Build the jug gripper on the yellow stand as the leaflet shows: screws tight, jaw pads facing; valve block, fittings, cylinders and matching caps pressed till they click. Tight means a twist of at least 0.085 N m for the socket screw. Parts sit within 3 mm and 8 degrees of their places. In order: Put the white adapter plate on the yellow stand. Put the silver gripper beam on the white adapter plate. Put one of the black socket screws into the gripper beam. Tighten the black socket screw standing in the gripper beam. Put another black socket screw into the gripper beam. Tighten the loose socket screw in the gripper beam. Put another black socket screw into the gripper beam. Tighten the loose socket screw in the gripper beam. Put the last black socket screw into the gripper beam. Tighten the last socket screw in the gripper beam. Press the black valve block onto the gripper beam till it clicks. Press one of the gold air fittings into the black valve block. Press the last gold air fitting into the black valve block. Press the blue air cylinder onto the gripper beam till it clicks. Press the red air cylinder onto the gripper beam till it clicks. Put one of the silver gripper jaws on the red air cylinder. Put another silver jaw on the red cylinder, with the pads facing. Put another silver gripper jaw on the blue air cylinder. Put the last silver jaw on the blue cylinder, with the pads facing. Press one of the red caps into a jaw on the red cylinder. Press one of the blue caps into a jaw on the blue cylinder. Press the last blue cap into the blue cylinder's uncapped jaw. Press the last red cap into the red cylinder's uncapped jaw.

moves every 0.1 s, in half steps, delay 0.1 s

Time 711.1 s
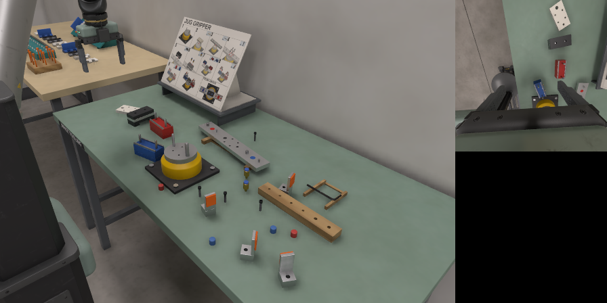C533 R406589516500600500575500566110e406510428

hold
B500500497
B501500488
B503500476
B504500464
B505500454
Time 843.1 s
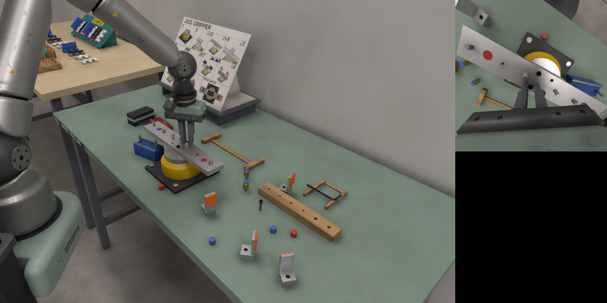C533 R473631472500600499401500514013e408515447

R500500500500384502500
R502500500500382502500
R502500500500382500500
R500500500500384500500
R498500500500384502500
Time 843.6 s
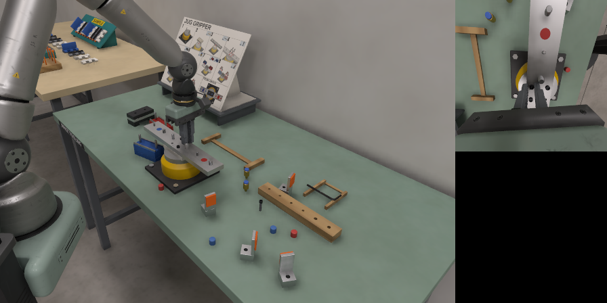C533 R473631472500600500454500411013e416512438

R500500500500382502500
R500500500500382500500
R500500500500384500500
R500500500500384500500
R500500500500384500500
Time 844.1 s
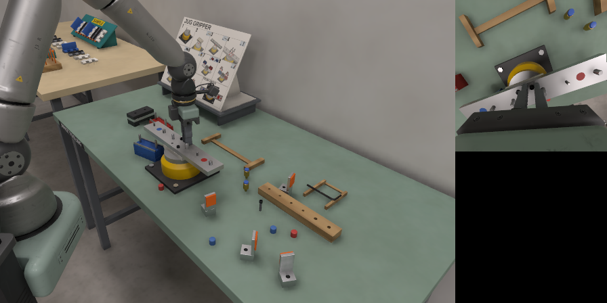C533 R473631472500600500559500420013e422510431

R500500500500382500500
R500500500500382500500
R500500500500384500500
R500500500500384500500
R500500500498382500500
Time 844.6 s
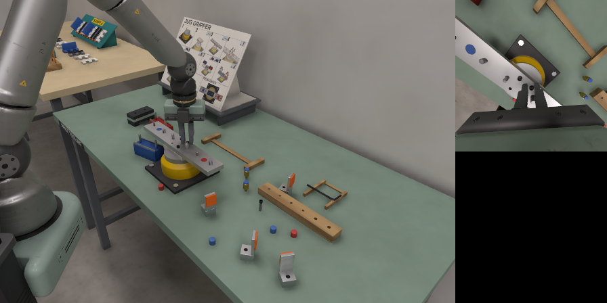C533 R473631472500600500598500518013e427510425

R500500500498382500500
R500500500500384502500
R500500498500384502500
R500500500500382500500
R500500500500386500500
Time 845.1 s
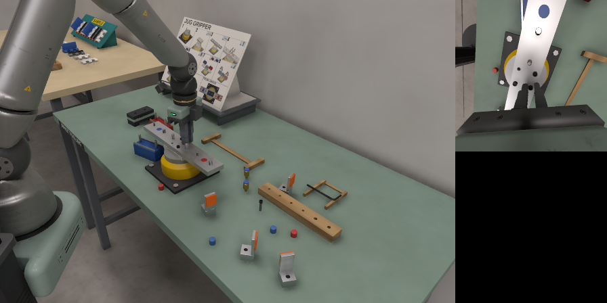C533 R473631472500600499526501597013e433511419

R500500500500400500500
R500500500500418500487
R500500500500452500500
hold
hold
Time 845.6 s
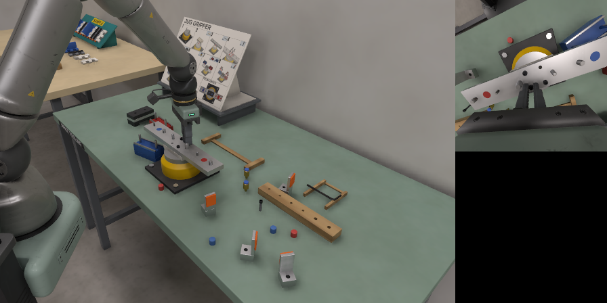C533 R473631472500600499456501590009e437512415

hold
hold
R500502502502550500500
R500502502502600500500
R500502502500618500500
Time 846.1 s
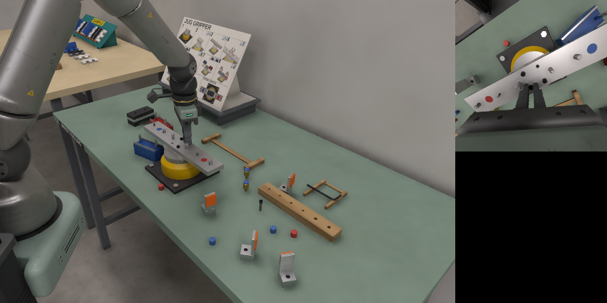C533 R473631472500600500480500598009e436512416

R500502502500618500500
R500500502500618500500
R500500502500620500500
R500500502500620500500
R500500502500618500500
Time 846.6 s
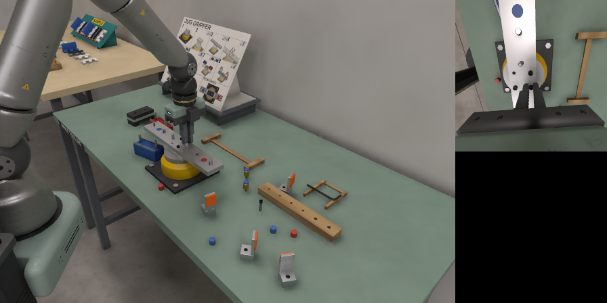C533 R473631472500600500586500551009e429510424

R500500502500618500500
R500500502500618498500
R498500502500618498500
R498500502500618500500
R498500502500618500500
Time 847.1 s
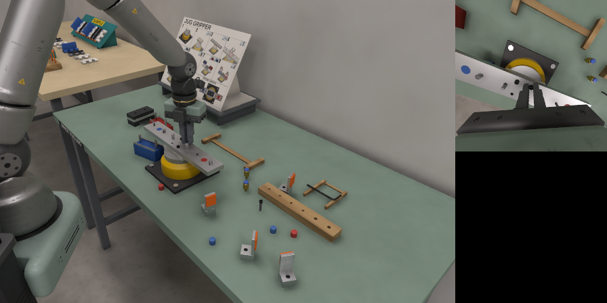C533 R473631472500600499583499445009e422510430

R498500502500616500500
R498500502502616500500
R498500502502618500500e484502518
R498500502500618500500
R498500502500618500500
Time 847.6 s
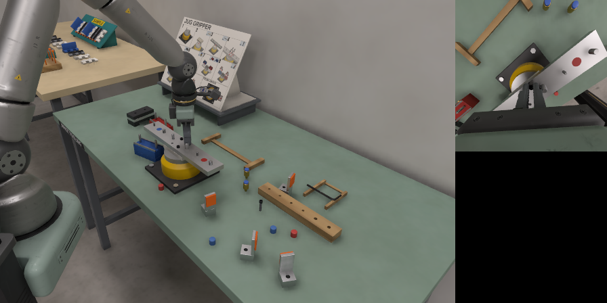C533 R473631472500600500498500400009e418511435

R498500502500618500500
R500500502502618500500
R500500502502618500500
R500500502500618500500
R500500500500618500500
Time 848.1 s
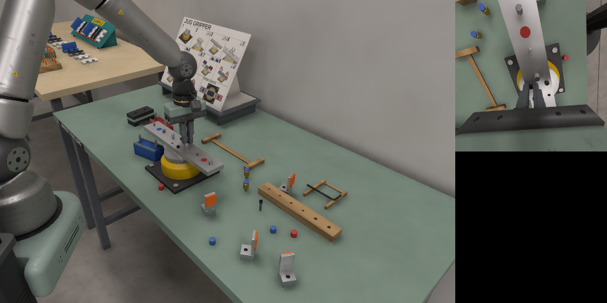C533 R473631472500600500409500458008e412513442

R500500500500616498500
R500502500498602500500
R498502500498582500500
R498502500500548500500
hold
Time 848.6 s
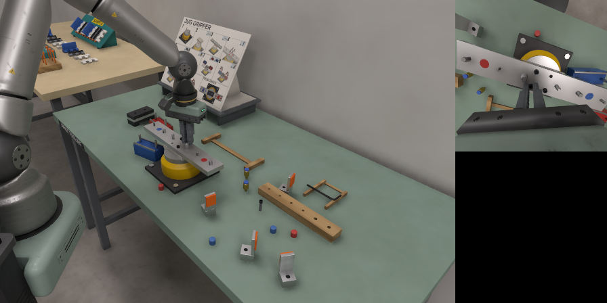C533 R473631472500600500413500549008e405517451

hold
R498502500500500500510
R498502500500500500506
hold
hold
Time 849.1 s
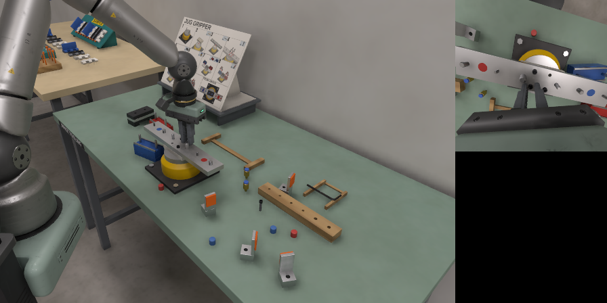C533 R473631472500600500413500550014e405517451

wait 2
R507476493500490500500
R516454484500478500500
R532450469500460500500
R547460459498442500512
R556476452500434500500
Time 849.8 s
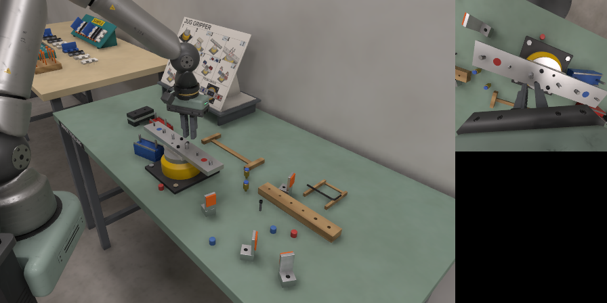C533 R477624468500600500406500534014e406514445

R556490450500430502500
R556500450500428500500
R556510450500428500500
R556516450500430500500
R556522450500430500500
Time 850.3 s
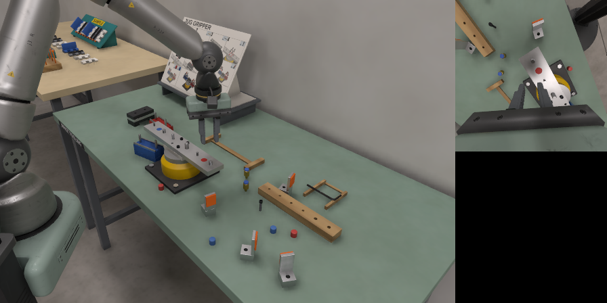C533 R494622453500600500407500462026e422513436

R554526452500430500500
R554528452500430500500
R556532452500432500500
R554534450500432500500
R552538452500432500500
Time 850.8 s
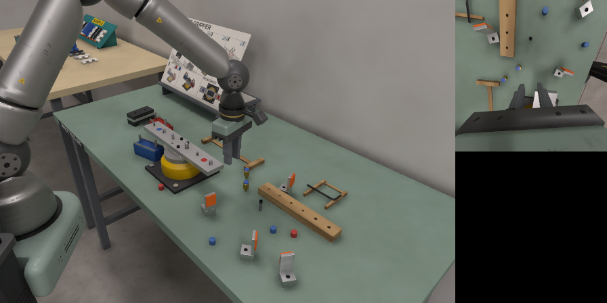C533 R509630440500600500450499413026e438519430

R552540452500434500500
R552542454500436500500
R549544457500438500500
R538540467502452500500
R525530476502468498500
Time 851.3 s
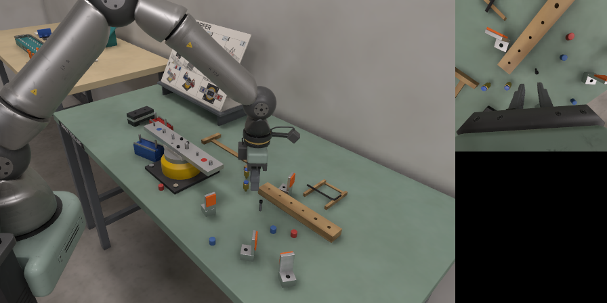C533 R523641428499600499509499400026e454527422

R513514488500482498500
R504504497
hold
hold
R500514498500502500500
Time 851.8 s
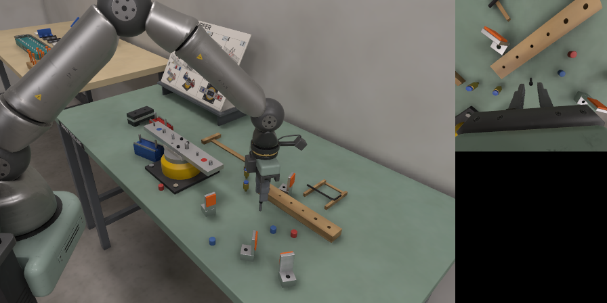C533 R525644426500600500520500402026e455529421

R498528498
R498528500
R500520500
R500510500
hold
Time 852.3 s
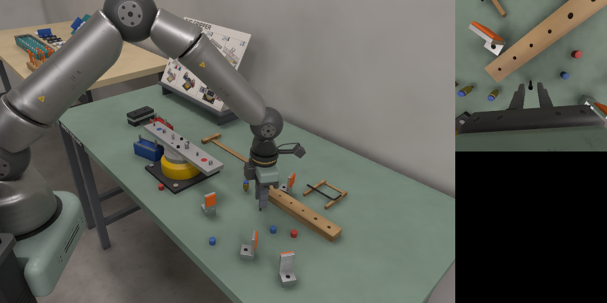C533 R525650425500600500519500402026e458531422

hold
R500500500500500500474
hold
hold
hold
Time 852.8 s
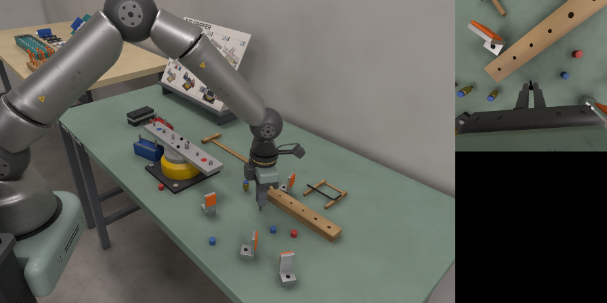C533 R525650425500600500519500402009e458531422

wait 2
R491474509500484500500
R478448517500466500500
R467430525500450500500
R460428530500436500500
R454430535500428500500
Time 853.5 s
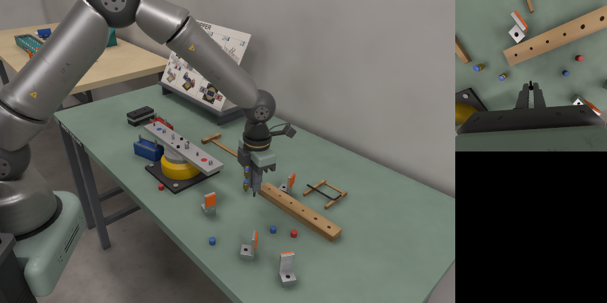C533 R519636431500600500553500415009e448521419

R452438535500424500500
R451446537498422502500
R449452537498422502500
R449458539500420500500
R447464538500416500500
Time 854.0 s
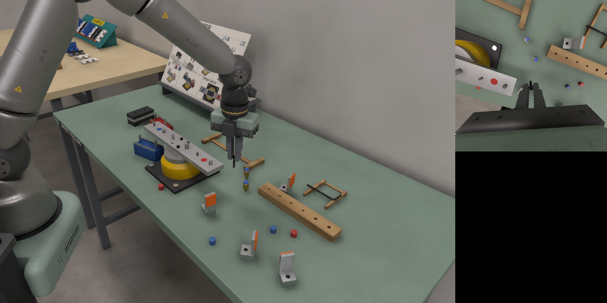C533 R505622441501600500597499475009e435511414

R447470540500416502500
R447474540500416502500
R447478540500414500500
R445482542500414500500
R445488542500414500500
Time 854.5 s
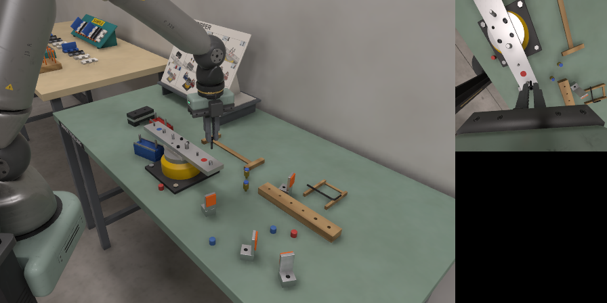C533 R490615452501600500584500554009e426505411

R445492540500414502500
R445494540500412502500
R445500542500412500500
R445506542500414500500
R445512540500414500500
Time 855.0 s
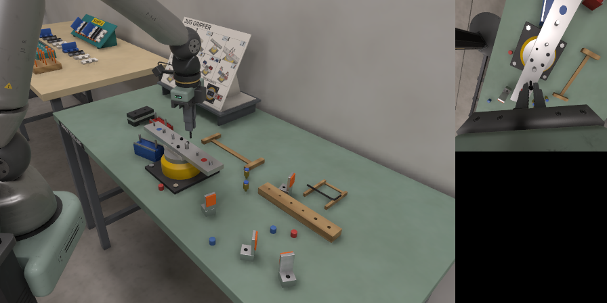C533 R474614463500600500516500599009e422504410

R447520540500416500500
R449526537500420502500e513508504
R458526532500434502500e517508506
R473522522500454500500
R484514512500476500500
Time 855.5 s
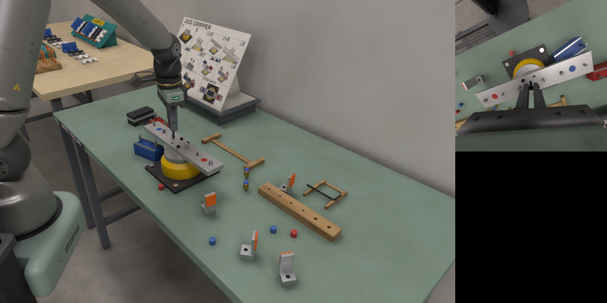C533 R462620472500600499452501588009e424505412

hold
hold
R502512500
R502522502
R502522502
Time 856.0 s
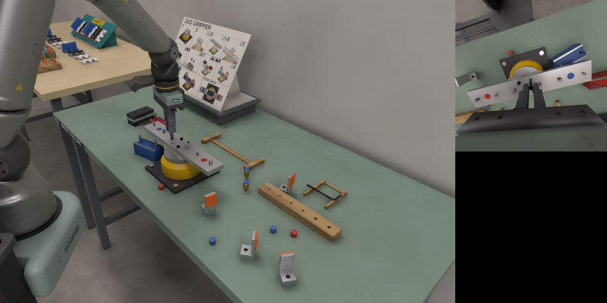C533 R462623473500600499449500586009e426506414

R500516500
R500518498
R500520498
R500522500
R500520500
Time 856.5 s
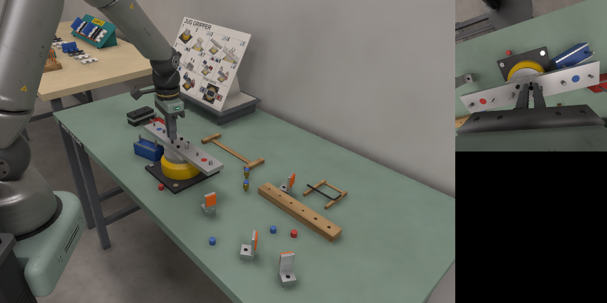C533 R462629472500600500449500586009e429508416

R500518500
R500514500
R500508500
hold
hold
R500502502502550500500
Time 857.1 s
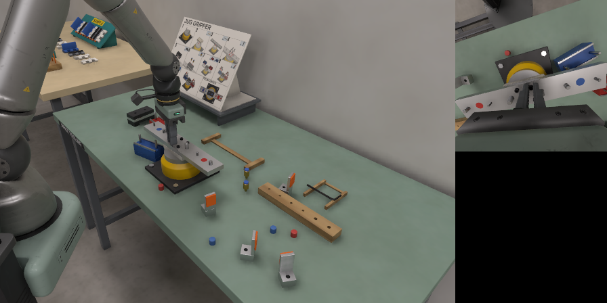C533 R462631472500600499449501586008e430509417

R500502502502600500500
R500502502500616500500
R500502502500618500500
R500502502500618498500
R499502504500618498500
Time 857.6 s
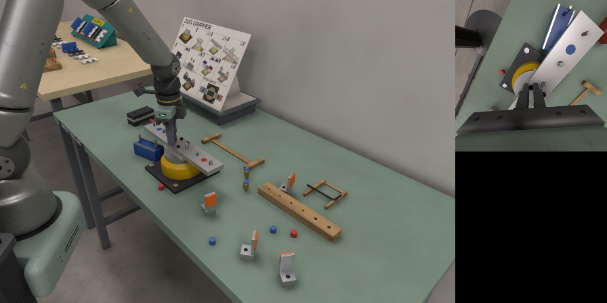C533 R462631472500600499538501592008e424508422

R501502504502618500500
R501502504502620500500
R501502504502620500500
R501502504502618498500
R501502504500618498500
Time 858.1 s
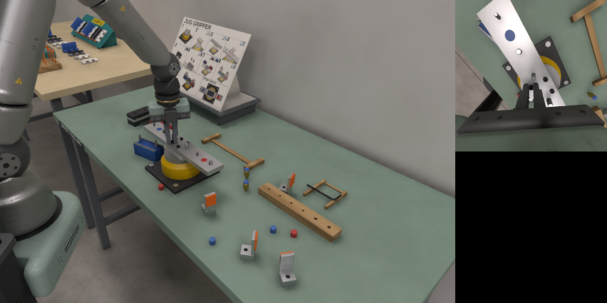C533 R462631472500600500600500506008e419507427

R501502504500618500500
R501502504502620500500
R503502504502620500500
R503502504502618500500
R503502504502618498500
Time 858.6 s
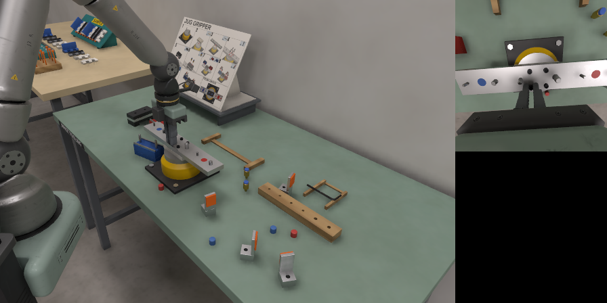C533 R461631472500600500548500413008e413508432

R503502504500620498500
R502502502500618500500
R502502502502618500500
R502502502502620498500
R502502502500620498500
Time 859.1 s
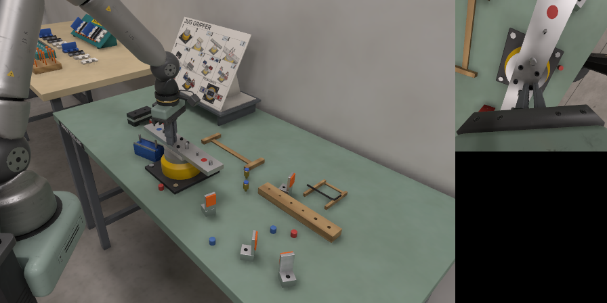C533 R461632472500600500442500418008e407509438

R502502500500618500500
R502502500500618500500
R502502500500616500500
R500500500500604500500e477512523
R500500500500584500510
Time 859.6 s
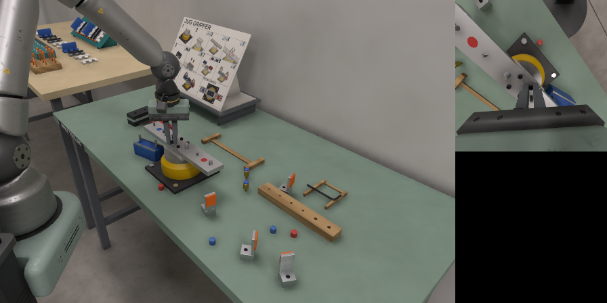C533 R462632472500600500401500514008e400513445

R500500500500548500505
R500500500500508500500
R502500500500452500500
R500500500500406498500
R500500500500386500500
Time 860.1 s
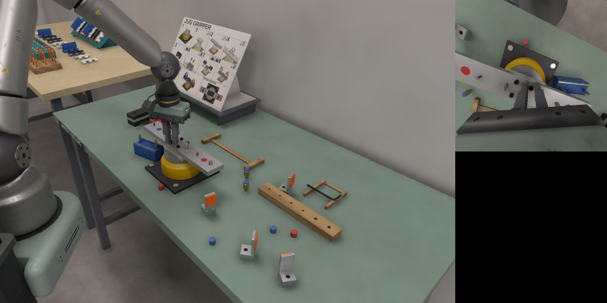C533 R462632472500600500402500518013e401512444

R500500500500382500500
R502500500500382500500
R498500500500382500500
R500498500500384500500
R500498500500384500500
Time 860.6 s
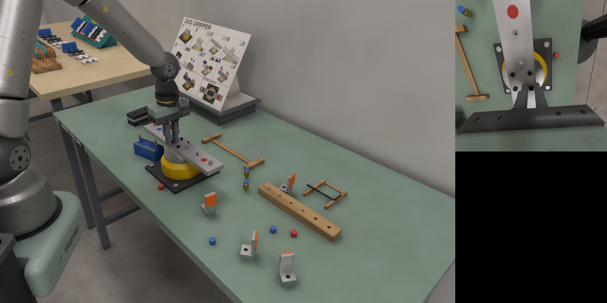C533 R462632472500600500441500419013e408509437

R500500500500382500500
R500500500500382500500
R500500500500384500500
R500500500500384500500
R500500500498382500500
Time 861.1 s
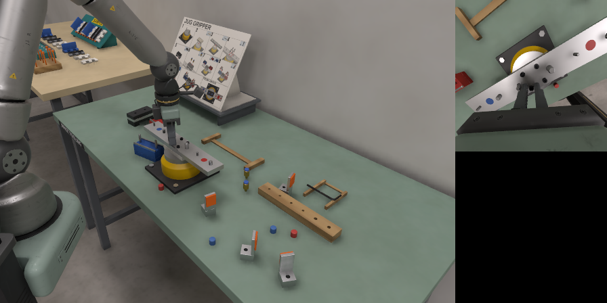C533 R462632472500600500537500407013e413508432

R500500500500382500500
R500500500500384500500
R500500500500384500500
R500500500500384500500
R500500500500384500500
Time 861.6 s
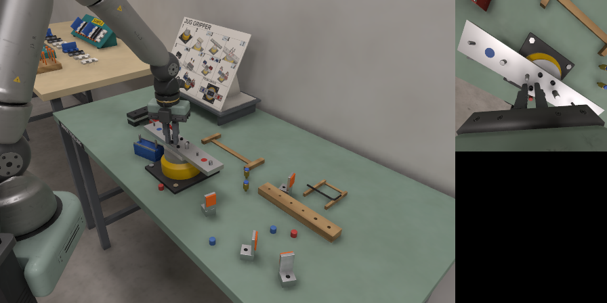C533 R462632472500600500600500504013e420507426

R500500500500382500500
R500500500500382500500
R500500500500384500500
R500500500500384500500
R500500500500382500500
